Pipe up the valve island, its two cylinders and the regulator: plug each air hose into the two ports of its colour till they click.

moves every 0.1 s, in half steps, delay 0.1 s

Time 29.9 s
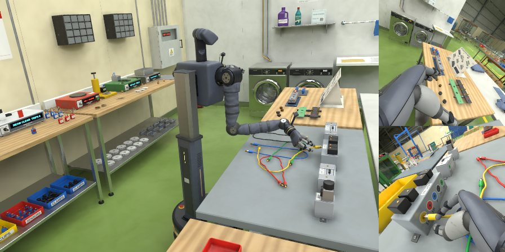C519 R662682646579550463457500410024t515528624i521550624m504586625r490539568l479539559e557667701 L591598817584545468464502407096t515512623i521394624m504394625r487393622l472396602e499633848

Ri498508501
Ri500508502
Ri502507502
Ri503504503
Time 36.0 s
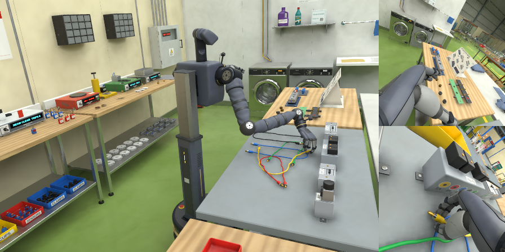C519 R657690649488599493547500412015t515532624i523562625m506562625r490540566l479539560e572651658 L591598817584545469464502407096t515512623i521394624m504394625r487393622l472396602e499633848

R500500500t500499500i500495500m500495500
Rt500504499i500498499m500498499
Rt501516495i499494497m500495497r500500498l500500498
Rt503527490i498490496m499491495r500500497l501500497
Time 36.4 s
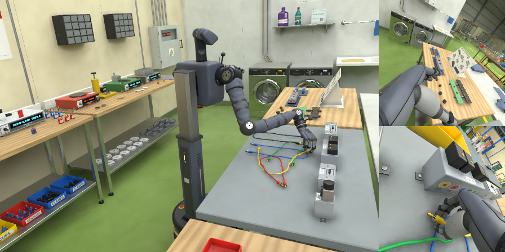C519 R657690649488599493547500412013t515531625i524559625m506560625r490540566l479539560e572651658 L591598817584545469464502407096t515512623i521394624m504394625r487393622l472396602e499633848

Rt503528488i498488495m499489494
Ri498486495m499487494r500500497l501501497
R500496500t503526489r500500497
R499478501i497486495l500500498
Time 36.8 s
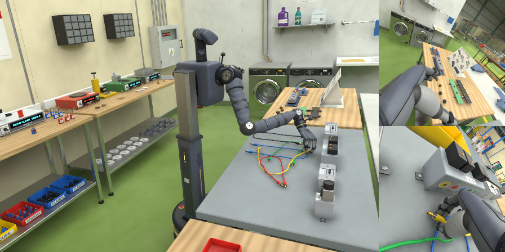C519 R657690649488599493547500412010t515535624i524559625m506560625r490540562l479540556e572651658 L591598817584545469464502407096t515512623i521394624m504394625r487393622l472396602e499633848

R497458500499502499500t503523491i497488496m500488495r500500497l500500498
R493444501496516490500t502518493i497490496m500491496l500500498
R489438502494534479500r500501497l500501498
R487450504494544473500t502519493i498489496m499490496l500501498
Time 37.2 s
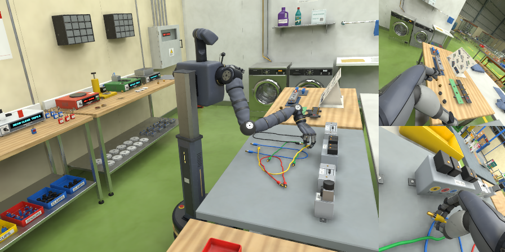C519 R657681649493599492540496408010t515535624i523559625m506560625r490540559l479540554e573651658 L591598817584545469464502407096t515512623i521394624m504394625r487393622l472396602e499633848

R488468505495544474500t502522491i498488496m499489495r500501498l500501498e505516526
R488480505498544474500t503525490i498487495m499488494r500501498e505516528
R490486504500544473500t502523491i498488496m500489495l500501499e503518533
R490492504501546472500t502518494i499490497m500491496r499501499e503520538
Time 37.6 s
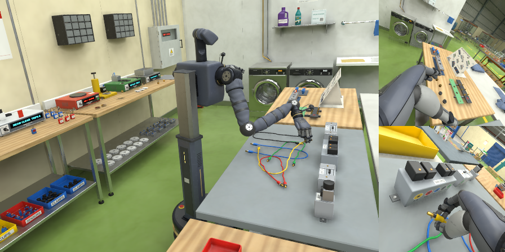C519 R655674650510599489505488401009t515535624i523559625m505559625r490541557l478541551e573654664 L591598817584545469464502407096t515512623i521394624m504394625r487393622l472396602e499633848

R491496505501544472500r499502499e503522544
R491500505504544472500i498490496m500491496e503528565
R493504504507542472500e503530585
R496510501506532478500e504524584
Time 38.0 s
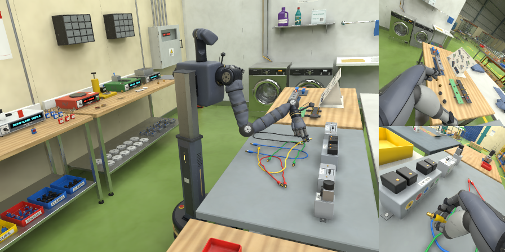C519 R653673650527595485470493405010t515534624i524559625m506560625r490543556l478542551e574660674 L591598817584545469464502407096t515512623i521394624m504394625r487393622l472396602e499634848

R497510500505522485500e505516564
R499506499502512493500e503508535
R500502500
hold
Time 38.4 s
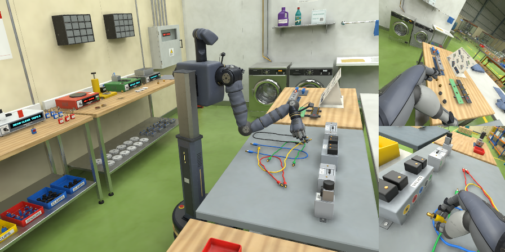C519 R653675650534593483457499410010t515534624i524559625m506560625r490543556l478542551e574663688 L591598817584545469464502407096t515512623i521394624m504394625r487393622l472396602e499633848

R500500500500500500500
hold
R501500499501502501500
R512510495505504509500e529496514
R523518489511506517500e556490525
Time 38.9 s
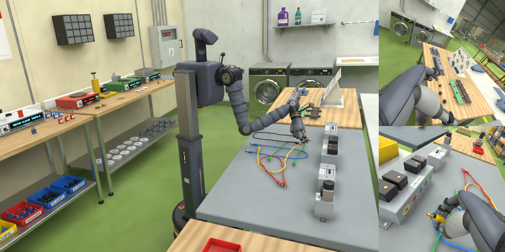C519 R653675650532593484456500410010t515534624i524559625m506560625r490543556l478542551e575663688 L591598817584545469464502407096t515512623i521394624m504394625r487393622l472396602e499633848

R529518487515510525500e573482528
R527514485516510526500t502520493e580474524
R526512487517510527500t503523491i498489496m500489495e579468520
R524508488515510527500t502519493i498491497m500491496e579462514
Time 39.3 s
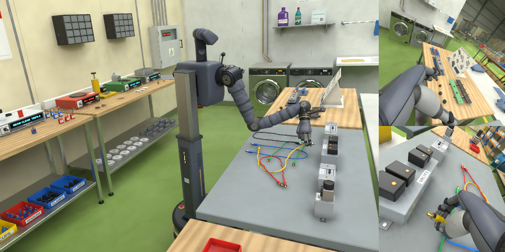C519 R659679648514599493450501413010t515534624i524559625m506560625r490543556l478542551e589660694 L591598817584545469464502407096t515512623i521394624m504394625r487393622l472396602e499633848

R524504488511510523500t503520493m500490496e572462512
R524502488508508517500t502519493m499491496e559464511
R516502493505504509500e535476505
hold
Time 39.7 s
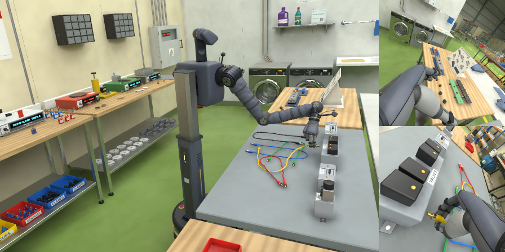C519 R663681646498600501444500417010t515534624i523559625m506560625r490543556l478542551e604652696 L591598817584545469464502407096t515512623i521394624m504394625r487393622l472396602e499634848

hold
hold
R507498496500500500500
R516498493500500503500e520486504
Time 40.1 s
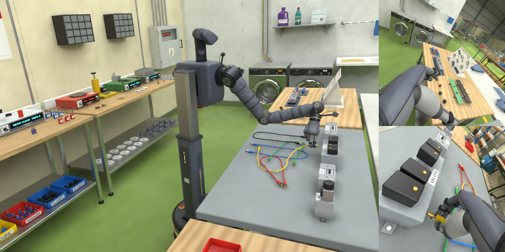C519 R663681645498600501444500417010t514534624i523559625m505560625r490543556l478542551e606651696 L591598817584545469464502407096t515512623i521394624m504394625r487393622l472396602e499633848

R519498491e525482509
R517500492e521484508
R516498493e520484506
R516498496e520484506
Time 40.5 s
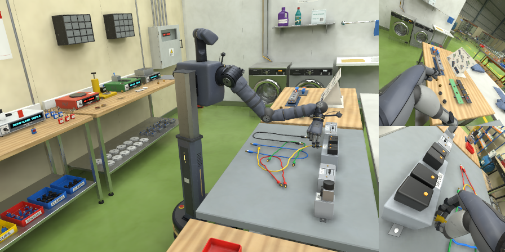C519 R667681644497600502444499417010t514534624i523559625m505560625r490543556l478542551e610647697 L591598817584545469464502407096t515512623i521394624m504394625r487393622l472396602e499633848

R521498496t504521492i499489496m500488494e521482505
R524498494t505523490i499488495m500487493e521482505
R520498495t505526489i498486494m500485493
hold
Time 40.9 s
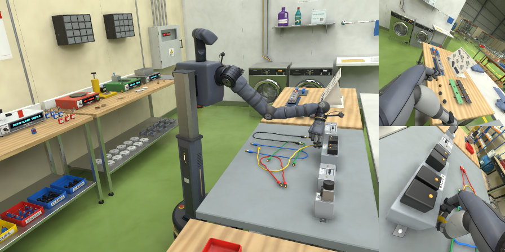C519 R669680643496600502444499417009t513536623i524559625m505561625r490543556l478542551e614644699 L590598817584544468464502407096t515512623i521394624m504394625r487393622l472396602e499633848

Rm501486494
Ri498486495
R513498496t504519493i499489496m500489495
R506498497500500500500t502507498i500496499m499496498
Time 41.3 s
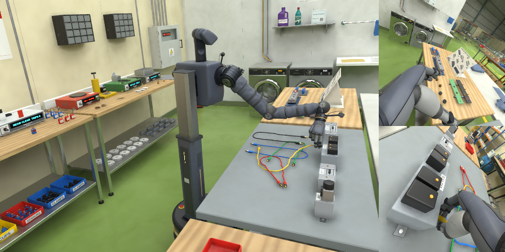C519 R670680643496600502444499417009t511536623i523559625m506562626r490543556l478542551e614644699 L590598817584544468464502407096t515512623i521394624m504394625r487393622l472396602e499633848

R496498501499500499500t502499500i500501500m499500500e497504517
R488500505492496483500t502498500i499502500m499501500e475524540
R483502508484494468500t501497500i499503500m499503500e446546550
R477502511477494455500t501497500i499503500m499503500e420560550
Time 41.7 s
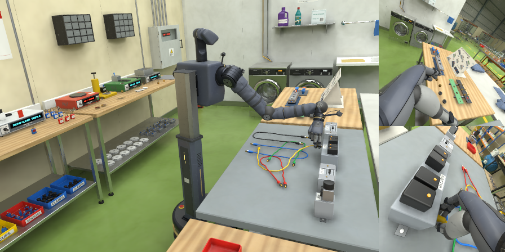C519 R669681643504600498445501416014t512533624i523562626m505564626r490543556l478542551e612646703 L591598817584545469464502407096t515512623i521394624m504394625r487393622l472396602e499633848

R477504511473492448500i500503500e397566536
R478506509471492445500m500500499e386562527
R480506508471492445500t500498500m501499499r500499501l500499501e383550524
R483508508471494445500t501498501r500499502l500500503
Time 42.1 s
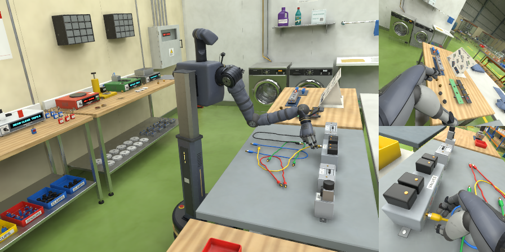C519 R666681645542589480451503413019t513531624i523565626m504565625r490543556l478542551e592659711 L591598817584545469464502407096t515512623i521394624m504394625r487393622l472396602e499633848

R483508508468494445500t502498501m502500500r500498506l500499504e383530500
R480510508466494446500r500499504l501498506e378526463
R480512508471494451500r500499507e390516441
R488510505481496468500r500499505l501500502e435506457
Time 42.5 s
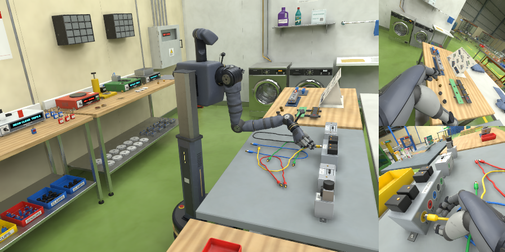C519 R663682646573559465456500410021t514529624i523565626m506565625r490541561l478540556e566666711 L591598817584545468464502407096t515512623i521394624m504394625r487393622l472396602e499633848

Rr500499503l500500502
Rr500500502
hold
hold
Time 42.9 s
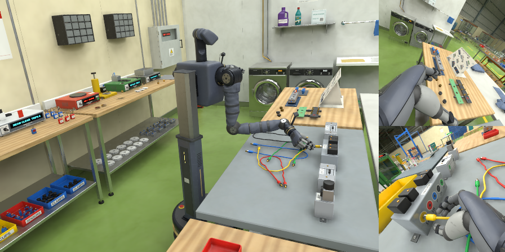C519 R662682646578550462457499410021t514529625i523565626m506565625r490540566l478540559e558667705 L591598817584545469464502407096t515512623i521394624m504394625r487393622l472396602e499633848

R499498499l501499501
hold
R499502499501500499500t501506500i500494500m500495500
R497502497e495500486
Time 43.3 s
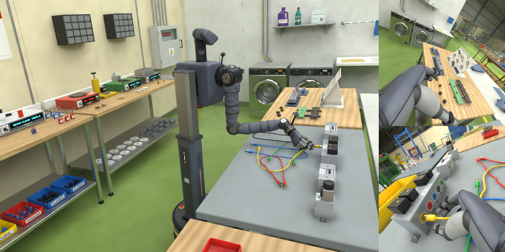C519 R662682646578550463457500410021t514529625i523565626m506565625r490540566l479539560e558667705 L591598817584545469464502407096t515512623i521394624m504394625r487393622l472396602e499633848

R496502496i500494500m500495500e494500481
Rt500505500i500494500m500495500
Rt500505500i500494500m500495500
Rt500505500i500493500m500495500
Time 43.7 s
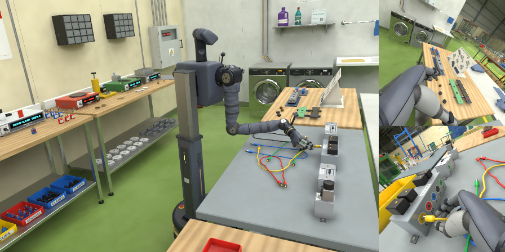C519 R661682646578550463457500410007t515536625i523557626m506558625r490540566l479539560e557667703 L591598817584545469464502407096t515512623i521394624m504394625r487393622l472396602e499633848

Rt500505500i500493499m500495500
Rt500506500i500492499m500495500
Rt500508499i500497499m500495500
Rt500504499m500494499
